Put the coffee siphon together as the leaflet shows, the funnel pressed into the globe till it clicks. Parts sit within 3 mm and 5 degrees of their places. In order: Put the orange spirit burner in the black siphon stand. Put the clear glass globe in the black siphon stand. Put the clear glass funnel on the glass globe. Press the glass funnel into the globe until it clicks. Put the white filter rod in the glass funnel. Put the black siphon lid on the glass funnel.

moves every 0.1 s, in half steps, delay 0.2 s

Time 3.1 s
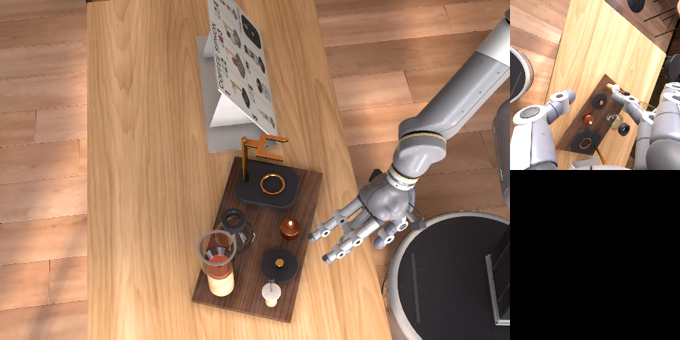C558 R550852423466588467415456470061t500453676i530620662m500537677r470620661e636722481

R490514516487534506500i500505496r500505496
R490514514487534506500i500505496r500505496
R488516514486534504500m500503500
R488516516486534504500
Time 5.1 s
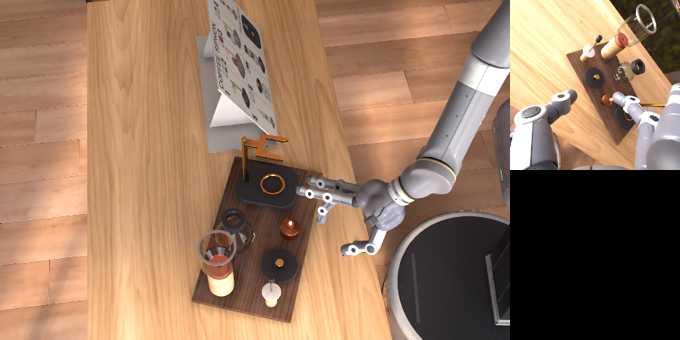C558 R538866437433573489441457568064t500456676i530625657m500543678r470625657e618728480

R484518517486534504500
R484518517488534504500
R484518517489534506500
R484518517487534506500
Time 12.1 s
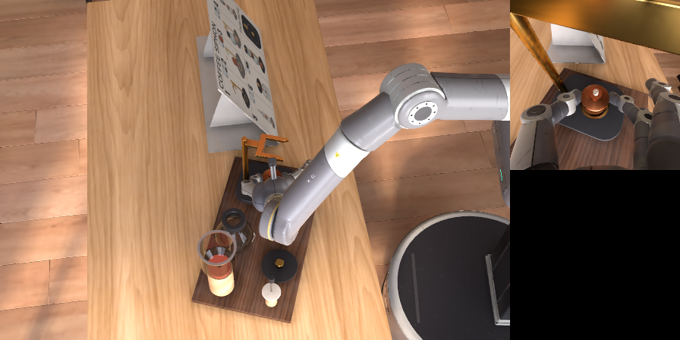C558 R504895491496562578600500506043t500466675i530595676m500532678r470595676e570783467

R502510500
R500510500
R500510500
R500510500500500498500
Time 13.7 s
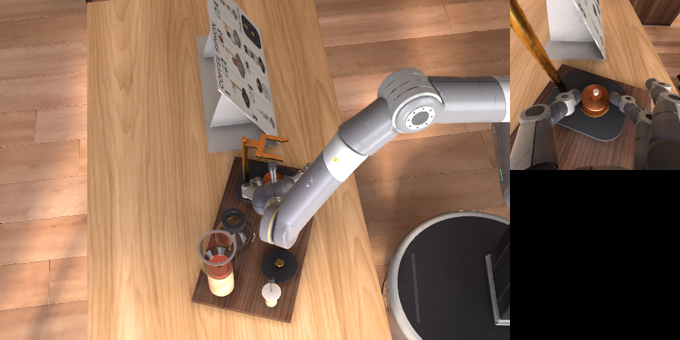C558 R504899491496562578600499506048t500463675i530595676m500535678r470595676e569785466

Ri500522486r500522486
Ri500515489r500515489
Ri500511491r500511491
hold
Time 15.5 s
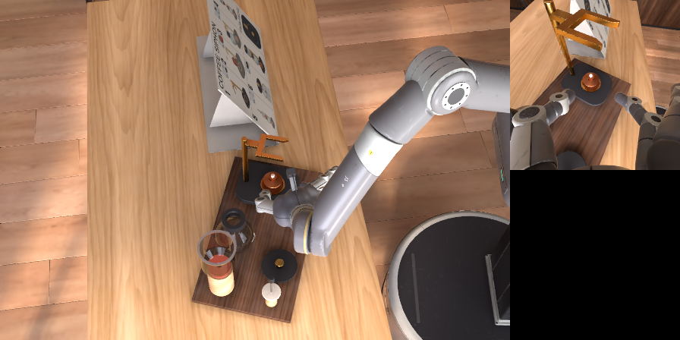C558 R513879471481565574597500525072t500452676i530624657m500547678r470624657e581764463

R500474460498466498500
R494478458498464500500
R488482461498464500500
R484484462498464498500
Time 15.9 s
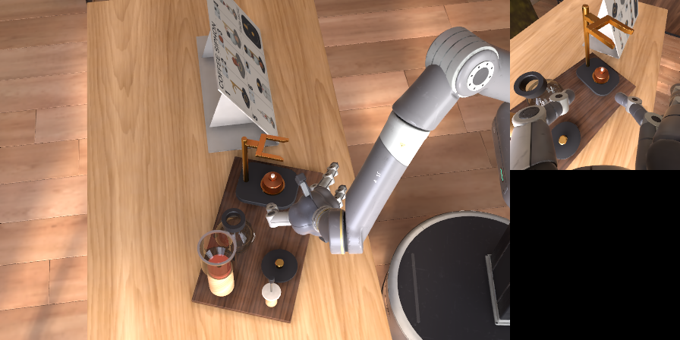C558 R514873462465567566588499548072t500452676i530624657m500547678r470624657e588754464

R480486465498464498500
R478488465498464500500e508486525
R477488467498464500500
R475490469498464500500
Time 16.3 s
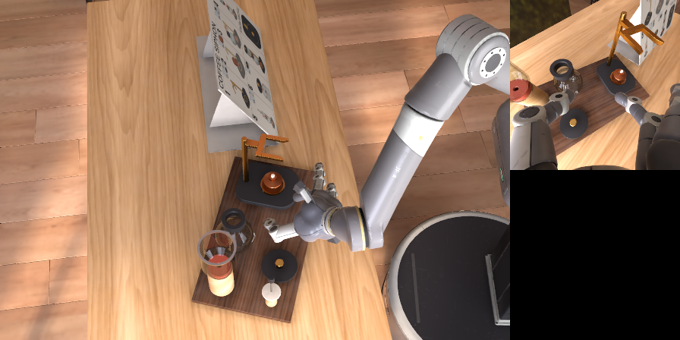C558 R510868452447568551569499573072t500452676i530624657m500547678r470624657e592749467

R476492473498462500500
R475492480498462500500
R474496490498464498500
R475498498498464498500
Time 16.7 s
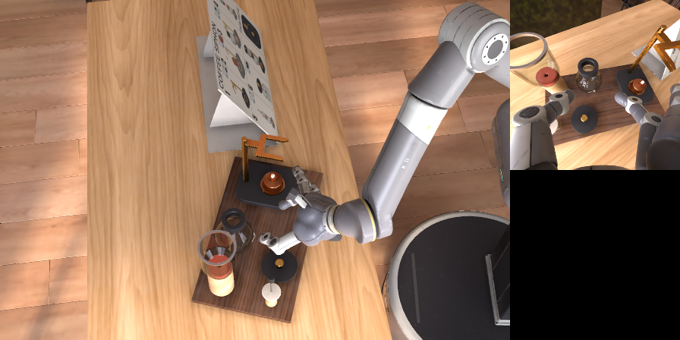C558 R504866445435568534546499589072t500452676i530624657m500547678r470624657e593746472

R475500508498462498500
R475504520498464498500
R477508538498466498500e500498565
R484514551498470498500e501502571
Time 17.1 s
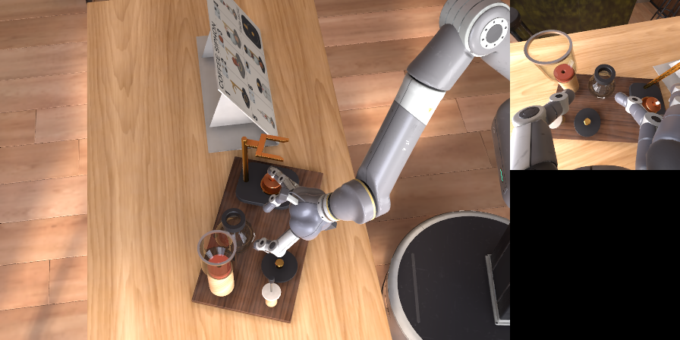C558 R499866443429569514519499598072t500452676i530624657m500547678r470624657e594744480

R489512550498480498500e501504557
R496510537498488498500e500504540
R495506523500494498500e500502524
R496504515
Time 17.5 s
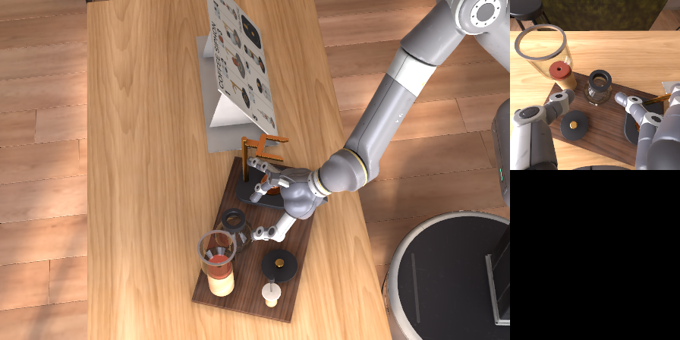C558 R495868452429570499498500600072t500452676i530624657m500547678r470624657e594744493

hold
R501500504500500500500
hold
R500500500
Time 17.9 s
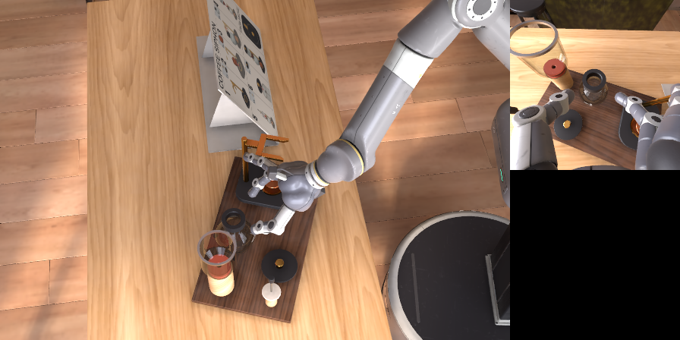C558 R494869455429571497495500600072t500452676i530624657m500547678r470624657e594745496

R496502499
R484512498
R467522497
R457528496
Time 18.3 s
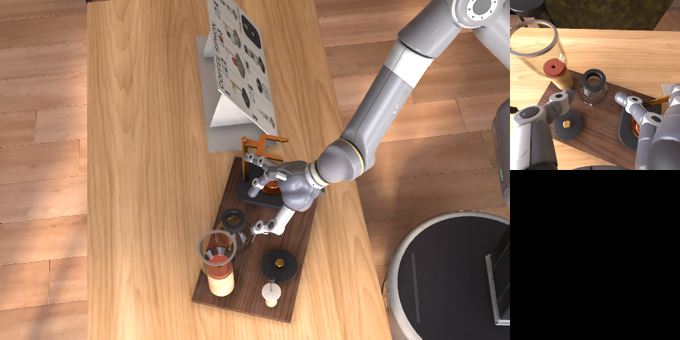C558 R494869455429571497495500600072t500452676i530624657m500547678r470624657e594745496

R457526496t500502500m500497500
R465520497t500504499i500499501m500494499r500499501
R474514500t500502500i500501500m500497500r500501500
R488508498t500506499i500498502m500492499r500498502
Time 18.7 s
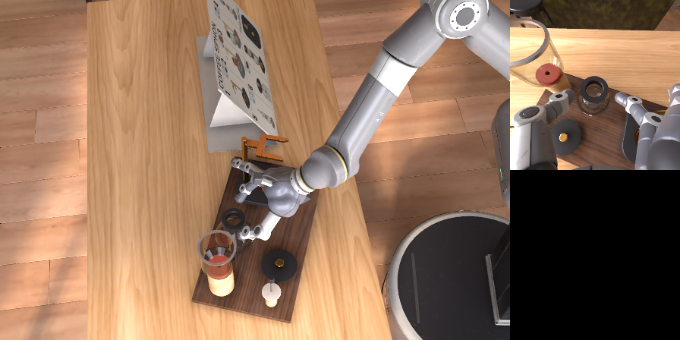C558 R485875454430571497495500600072t500452676i530624657m500547678r470624657e587751495

Rt500500501i500501500m500501500r500501500
R502498500t500499500
Rt500504500m500497501
Rt500512500m500489501
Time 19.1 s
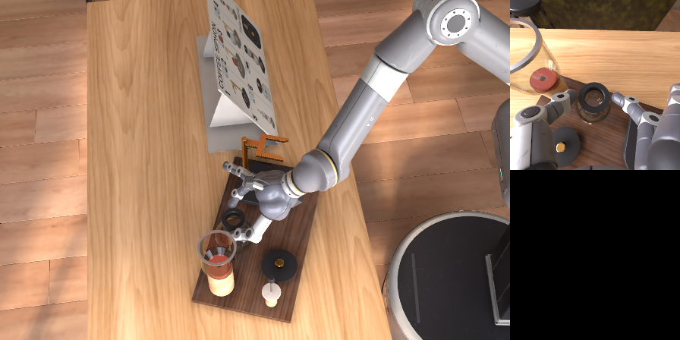C558 R482877454430571497495500600061t500456676i530624657m500540677r470624657e585754494

hold
R500500500t500503500i500501499m500497500r500501499
Rt500505498i500498501m500490497r500498501
Rt500510497i500495504m500481494r500495504
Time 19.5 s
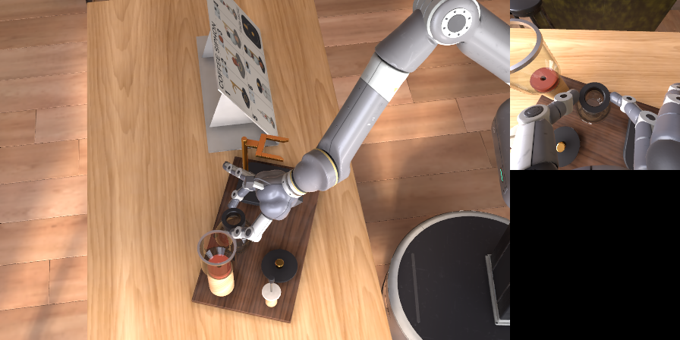C558 R482877454429571497495500600052t500461676i530624658m500536679r470624658e585754494

Rt500514496i500492506m500477493r500492506
Ri500493505r500493505
Rt500517496i500495503m500476493r500495503
Ri500499501r500499501
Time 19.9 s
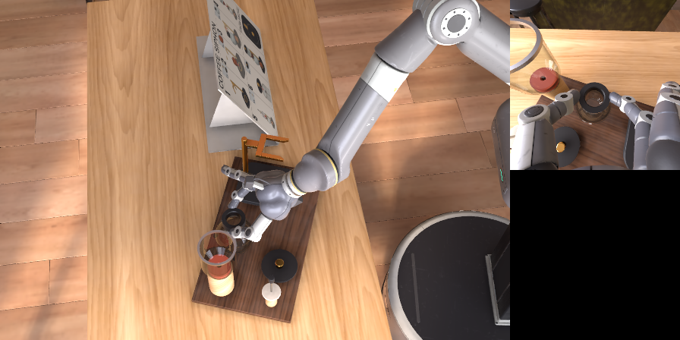C558 R482877454429571497495500600050t500462676i530615665m500535678r470615665e585754494

Ri500501499r500501499
R500496500
R500478500
R504454497500498500500
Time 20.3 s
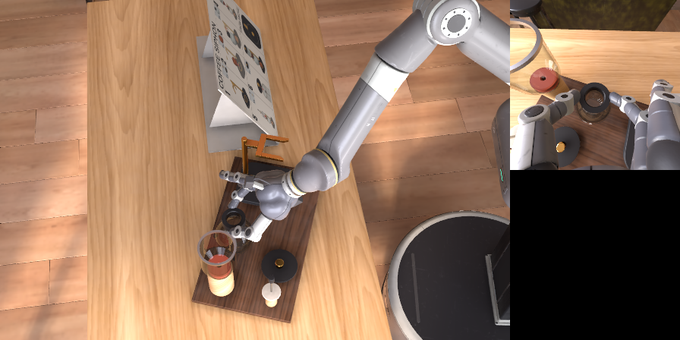C558 R482877454429571497495500600049t500462675i530607671m500535678r470607671e585754494

R512428488500496500500
R523414478500494500500
R539410476500498500500e569436473
R554416484500504500500
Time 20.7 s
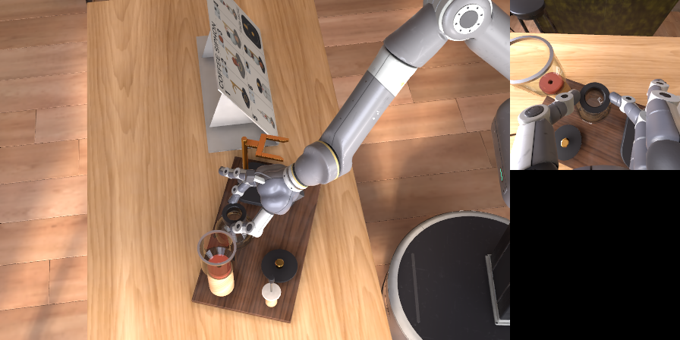C558 R483868453429571495493500600049t500462675i530603673m500535678r470603673e591748492

R571436503500514500500
R586460521500524498500
R589488539502532498500
R587508551502536500500
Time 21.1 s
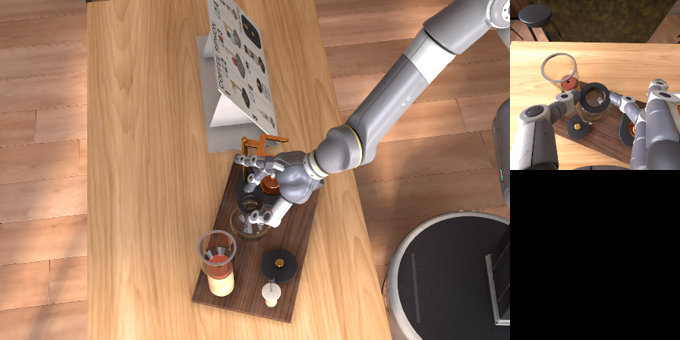C558 R495850450429570497497500600049t500462675i530603674m500535678r470603674e607734487

R580522561502536500500
R573524570502532498500
R561524582502524498500
R548522590500516500500
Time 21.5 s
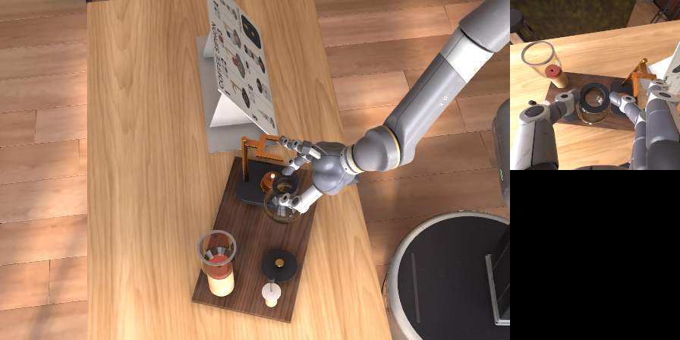C558 R514850461431570515521500598049t500462675i530603674m500535678r470603674e619728483

R525516587500504500500
R506510576502494498500
R496504555502492498500
R495502535500492500500
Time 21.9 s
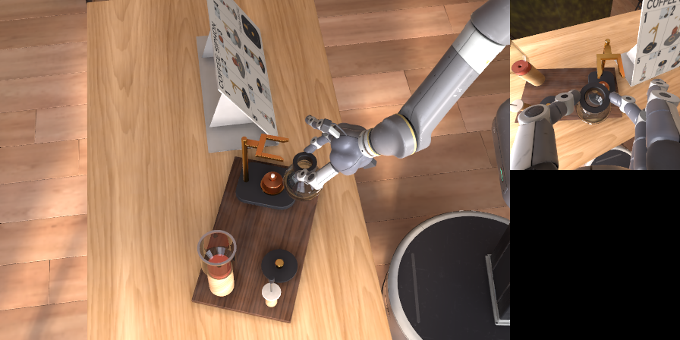C558 R524854479433571522532500595049t500462675i530603674m500535678r470603674e624726486

R497500519500494500500
R498500510
hold
hold
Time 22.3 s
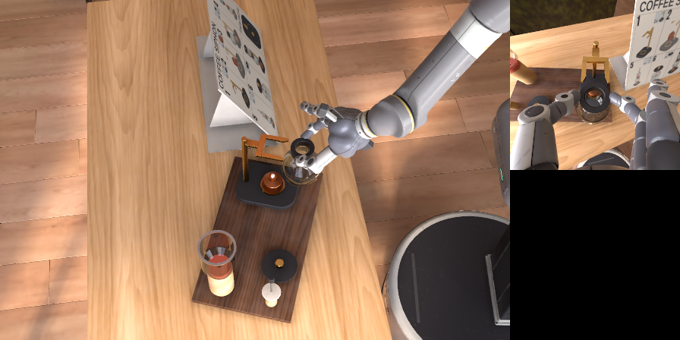C558 R523855488432571519526500596049t500462675i530603674m500535678r470603674e625725490

R500498500
hold
R498498500
R486500502
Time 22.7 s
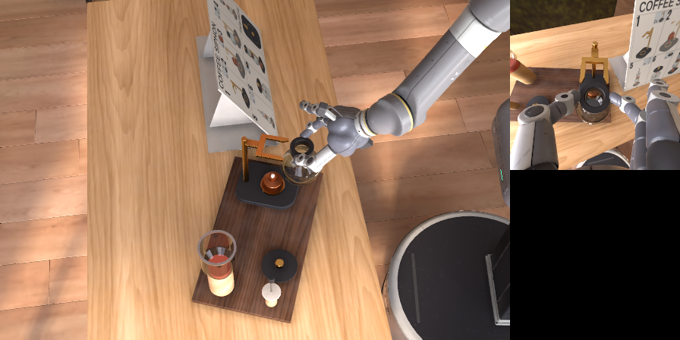C558 R523855488432571519526499597049t500462675i530603674m500535678r470603674e625725490

R475500506500498500500
R467500507
R465500509498500502500
R467500509
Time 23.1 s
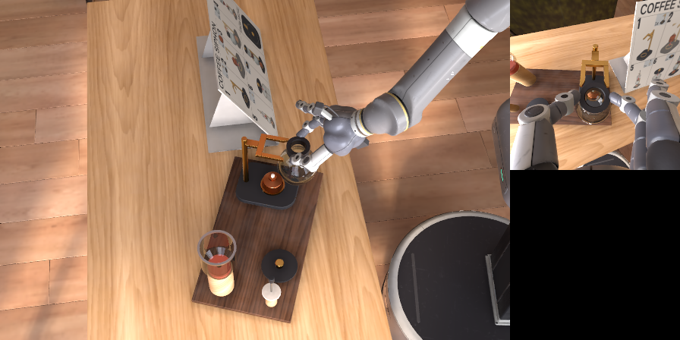C558 R520855489432571518526499597049t500462675i530603674m500535678r470603674e623726491

R467498509500500500500
R467498509
R467498507e481512511
R475502506
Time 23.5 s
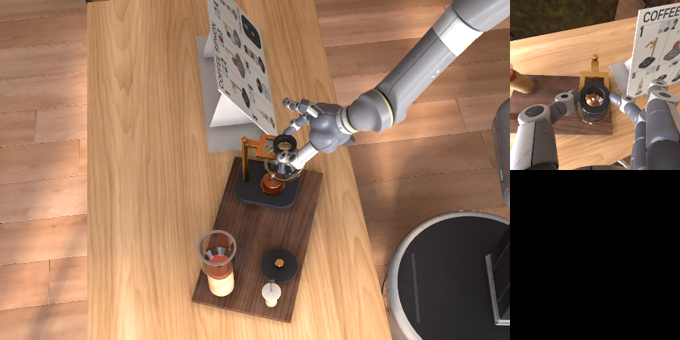C558 R512856491432571518526500597049t500462675i530603674m500535678r470603674e618728492

R484504504
R494502501
hold
hold
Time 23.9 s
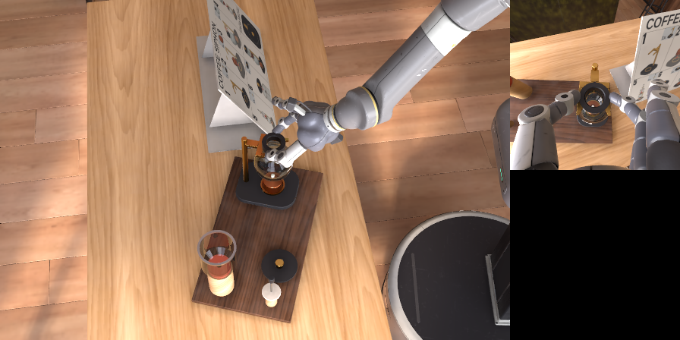C558 R506856492432571518526500597049t500462675i530603674m500535678r470603674e614730493

R500500500t500508498i500503498m500488497r500503498
Rt500499500i500501500m500499500r500501500
Rt500498500m500501500
Rt500497500m500502500
Rt500497500m500503500
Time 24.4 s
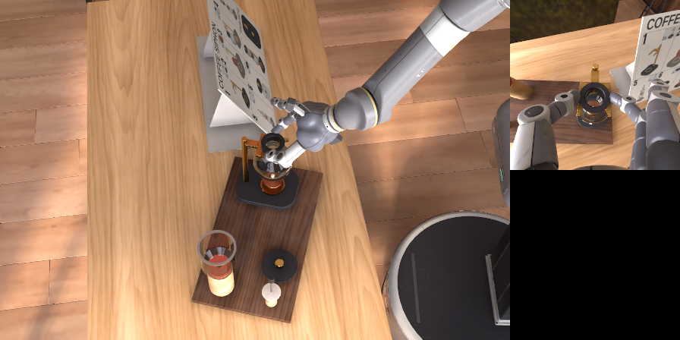C558 R506856492432571518526500597051t500462675i530602674m500536678r470602674e614731494

Rt500494500i500506496m500506500r500506496
Ri500513491m500506500r500513491
Rt500496500i500516488r500516488
Ri500515489r500514489
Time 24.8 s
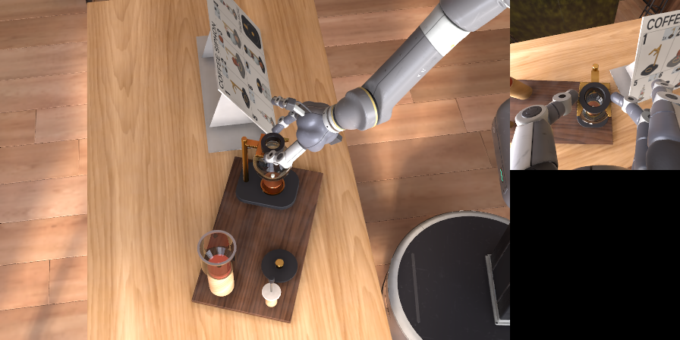C558 R506856492432571518526500597060t500457675i530606672m500540678r470606672e614731494

Ri500510492r500510492
Ri500506495r500506495
Ri500503497r500503497
Rr500501499
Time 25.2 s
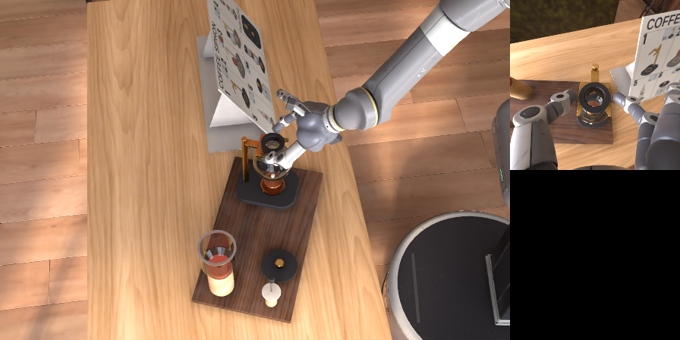C558 R506856492432571518526500597066t500455675i530623659m500543678r470622659e614731494

Rr500503497
Rr500503497
R510490498r500504496
R525472494r500505496
R542454485t500491500m500509500r500505496
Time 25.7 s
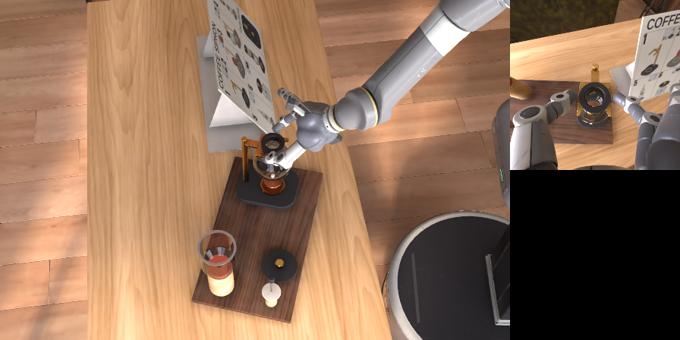C558 R506856492432571518526500597066t500455675i530624657m500543678r470621660e614731494

R551442476500502500500t500483500m500517500
R538448456500504502500t500482500m500517500r500500499
R509462428
R482480410502494500500r500502498
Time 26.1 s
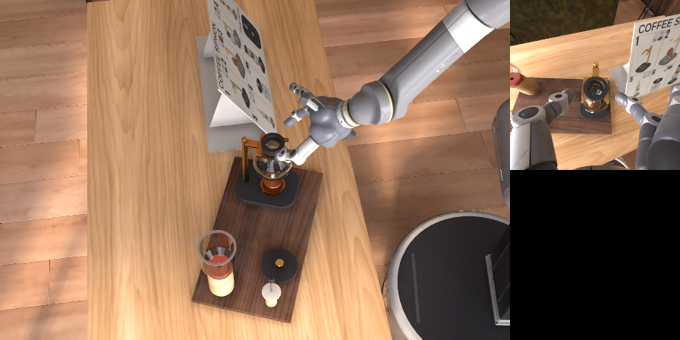C558 R512849490432571518526500597073t500451676i530624657m500547678r470625657e626725489

R463494406502482502500
R456502410500474502500
R454508410498468502500
R452510410498466502500
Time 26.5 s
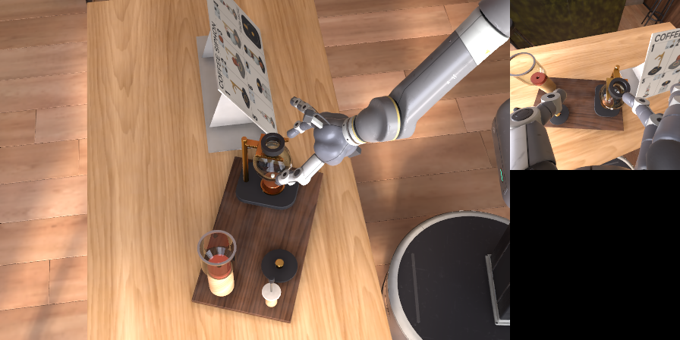C558 R512842471430569515521500598102t500436676i530624657m500561678r470622660e627725484

R450512413500466502500
R448514413500468502500
R446520413498470502500e436534506
R445524421498478502500
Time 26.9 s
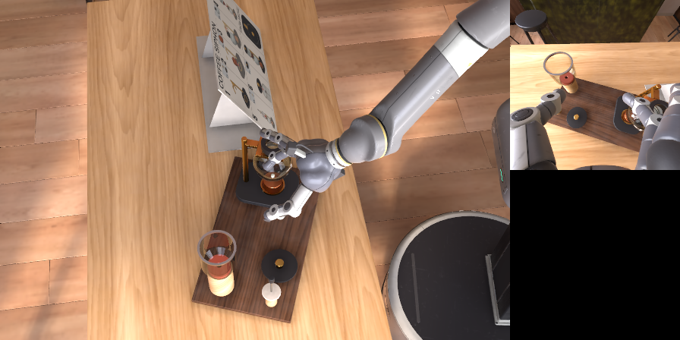C558 R501844451427569498497499600103t500436676i530624657m500562678r470623659e617729483

R448528435498488502500
R460526449498496502500
R471522470498502502500
R482516487498506502500
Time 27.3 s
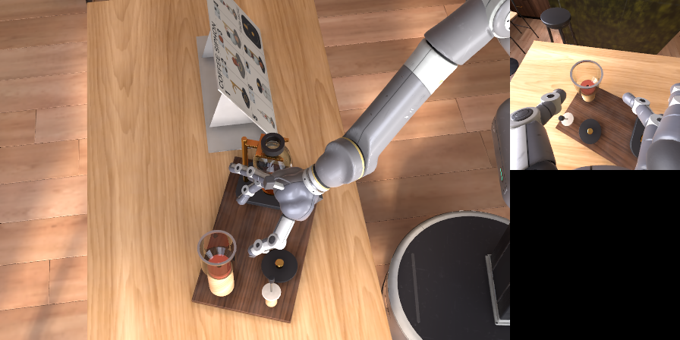C558 R489849434428568487481499598103t500436676i530624657m500562678r470623659e603737481

R491510493
R495504497498502502500
hold
hold
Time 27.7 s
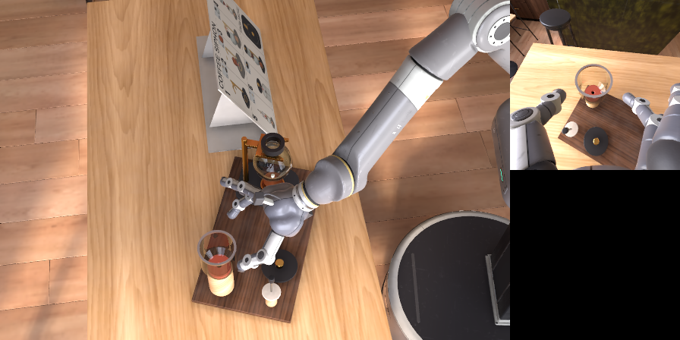C558 R485853429427567488483500599103t500436676i530624657m500562678r470623659e597742478

hold
hold
R484516498
R467532497
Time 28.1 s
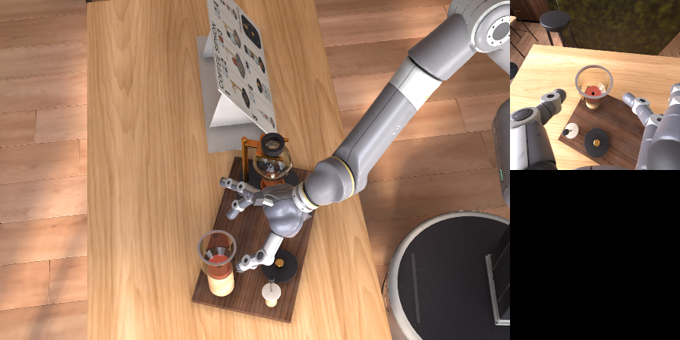C558 R485853429427567488484500599103t500436676i530624657m500562678r470623659e597742479

R459540496
R461538496t500502500m500498500
R469530495
R477522495
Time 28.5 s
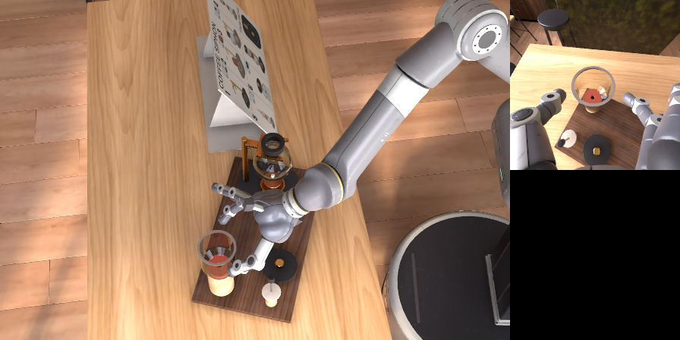C558 R479859428427567488484500599103t500436676i530624657m500562678r470623659e591747478

R488512498
hold
hold
Rt500503500m500495500r500502498
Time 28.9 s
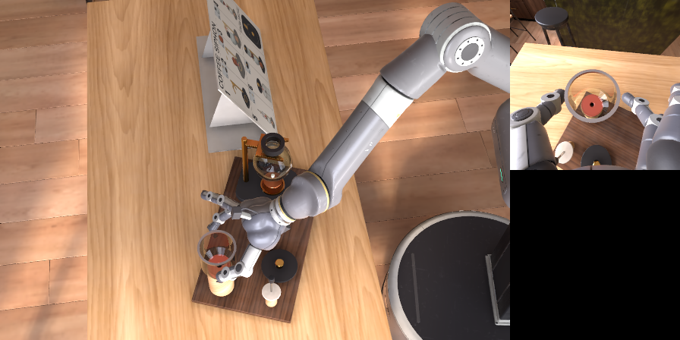C558 R473864427427567488484500599099t500438675i530624657m500560678r470623659e586753477

Rt500511500m500488500
Rm500487500
Rt500509500m500488500
Rt500497500m500498500
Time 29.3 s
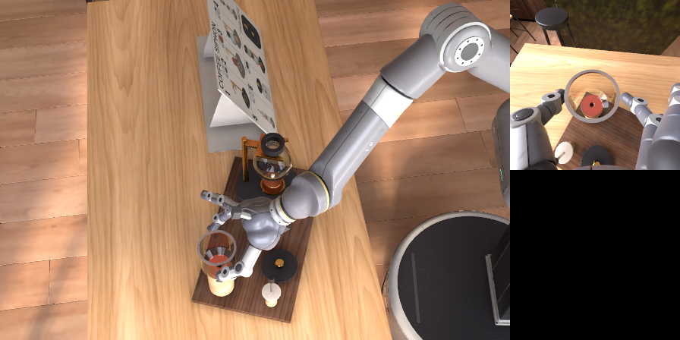C558 R473864427427567488484500599092t500440675i530624657m500556678r470622659e586753477

Rt500504501i500496504m500488499r500500499
Rt500515499i500493506m500474495r500497503
Rt500523498i500493506m500465492r500494505
Ri500492506m500468492r500493505
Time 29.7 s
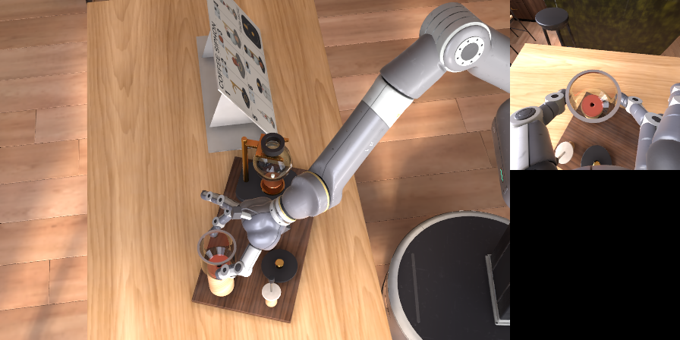C558 R473864427427567488484500599080t500444676i530624657m500547678r470621660e586753477

Rt500529496i500492506m500463490r500492506
Ri500492506r500493505
Ri500492505r500492505
Ri500492505m500462490r500495503
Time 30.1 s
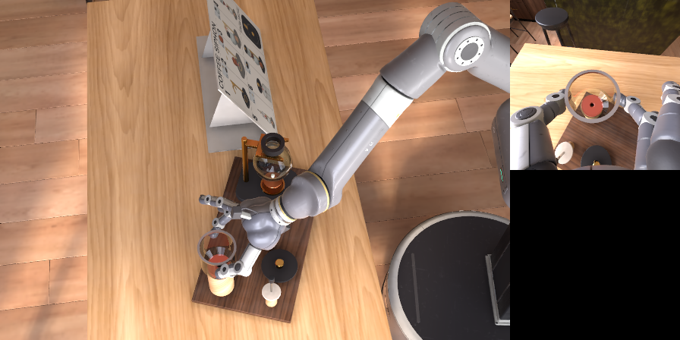C558 R473864427427567488484500599075t500445676i530616664m500544678r470614666e586753477

R502496500i500492505r500496503
R502478500i500492505r500495503
R500458500r500497502e521478495
R500440500r500501499e529470493
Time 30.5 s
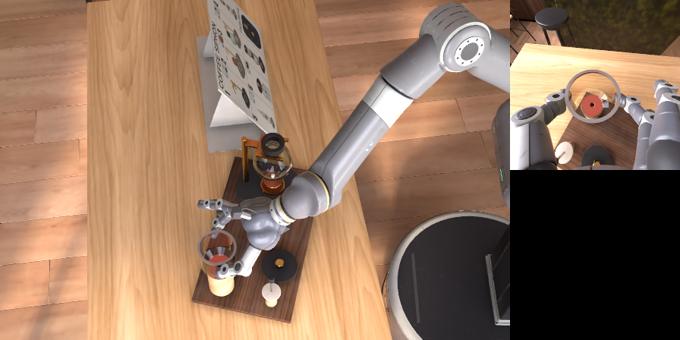C558 R473864427427567488484500599075t500446676i530605671m500544678r470606671e586753477

R500432502i500499500r500501499e534466495
R500426500e532468499
R502428502i500499500r500497501e529472508
R505428509502502500500i500497501r500496502
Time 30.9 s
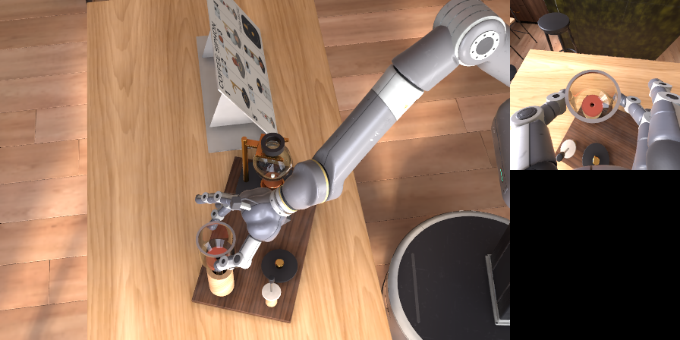C558 R473853427426567488484500599075t500446676i530599675m500544678r470604672e592747476

R509430521500504500500
R521436543500508500500i500497501r500495502
R534442566500512500500
R540446575500514498500
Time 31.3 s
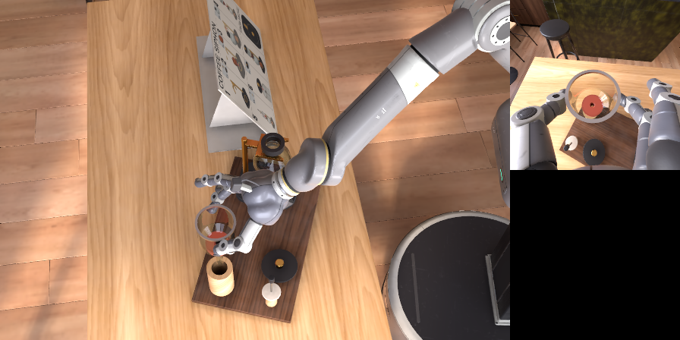C558 R474837429426567489485500599075t500446676i530597675m500544678r470601674e599740479

R540448577500514498500i500499500r500497501
R538452577500514500500
R538454579500514500500
R539454581502516498500
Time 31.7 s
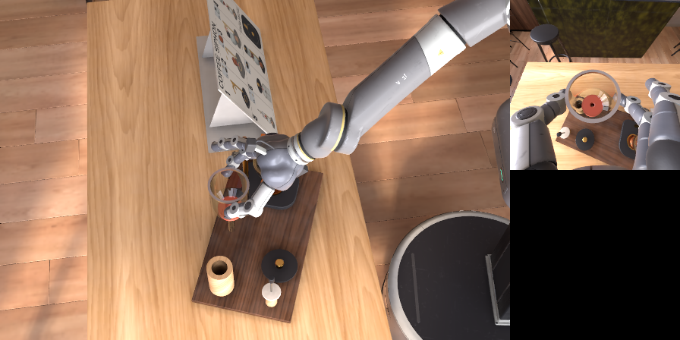C558 R482824445426567496495500600075t500446676i530595676m500544678r470596676e613731485

R539456583502516498500
R539462583500518500500
R539468585500520500500
R542476587500522498500
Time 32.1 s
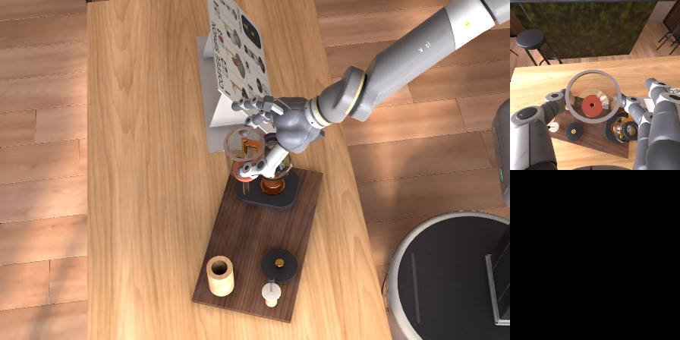C558 R491814463426567505506500600075t500446676i530594676m500544678r470595676e627725488

R542486587500524498500
R536498575502524500500
R531506560502522500500
R522508541500516500500
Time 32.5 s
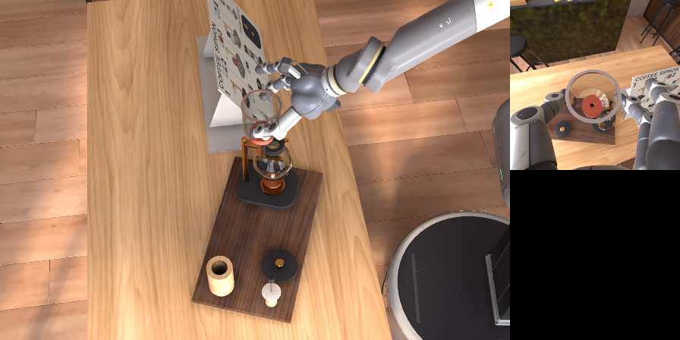C558 R500809482427567516522501598075t500446676i530594676m500544678r470595676e639721487

R514506526500510500500
R508506515500506500500
R503504508502504500500
hold
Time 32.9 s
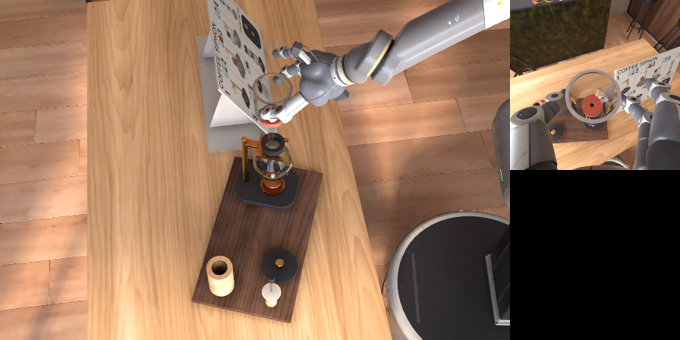C558 R506810492430567525534501594075t500446676i530594676m500544678r470595676e642720487

hold
R502500500t500521497m500470493
Rt500507500m500490499
Rt500499500m500501500
Rt500498500m500502500
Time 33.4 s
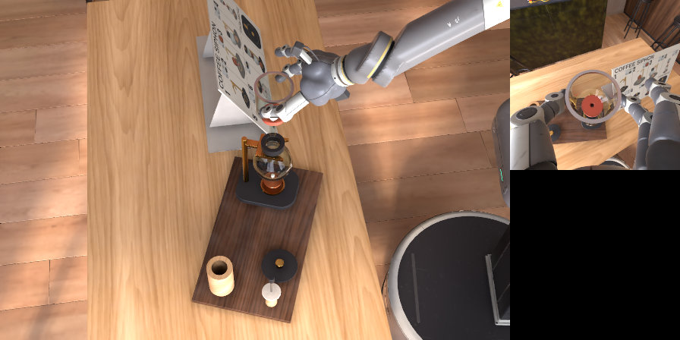C558 R506811493430566526535500594075t500446676i530594676m500544678r470595676e642720487

Rt500497500m500503500
Rt500496501m500503500
Rt500487501i500514493m500514500r500514493
Rt500488500i500520489m500514500r500517491
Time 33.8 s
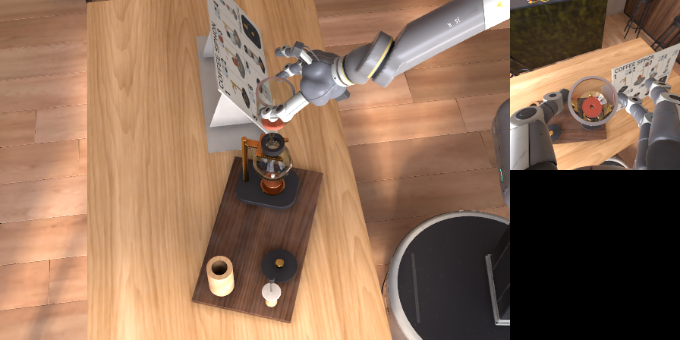C558 R506811493430566526535500594081t500443676i530594676m500548678r470595676e642720487

Rt500491499i500517490r500517490
Rt500498499i500515490r500516489
Rt500501499i500511492r500514490
Rt500504500i500509493r500510492
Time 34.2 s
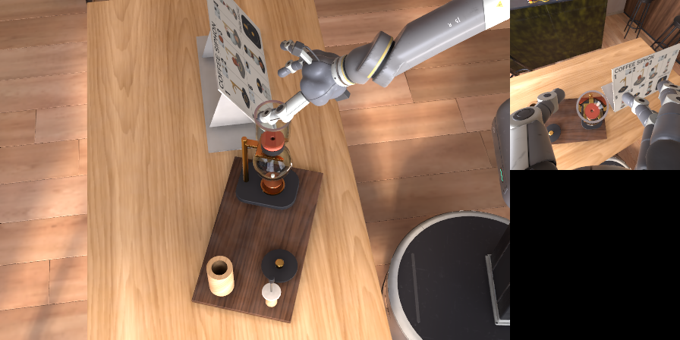C558 R506811493430566526535500594105t500433677i530612666m500561678r470611667e642720487

Ri500506495r500505495
Rt500502500
Rr500502498
hold
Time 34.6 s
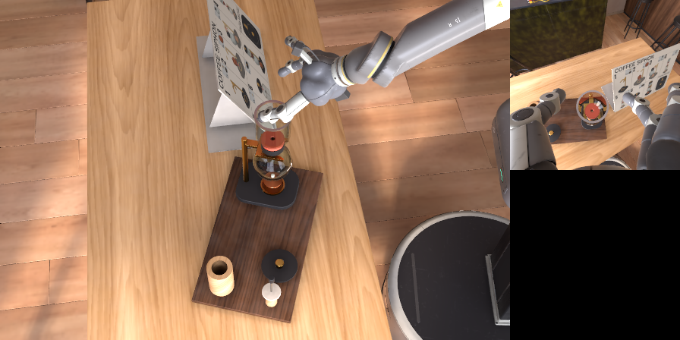C558 R506811493430566526535500594103t500435676i530623658m500562678r470623658e642720487

hold
R500520500
R500542500
R498556500
R500562500
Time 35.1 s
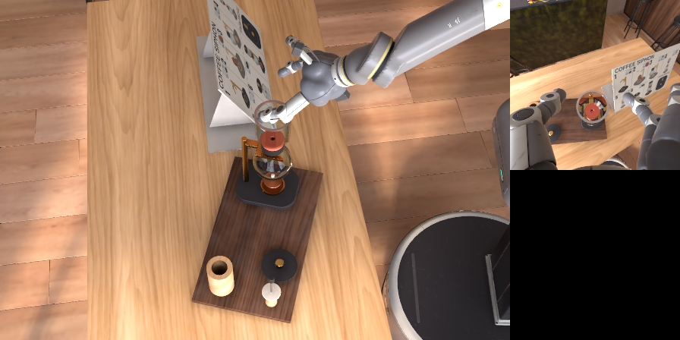C558 R506812493430566526535500594103t500435676i530624657m500562678r470625656e641721487

R500562500498500500500
R500558498
R500546500500500500500
R502536500t500503500m500498500
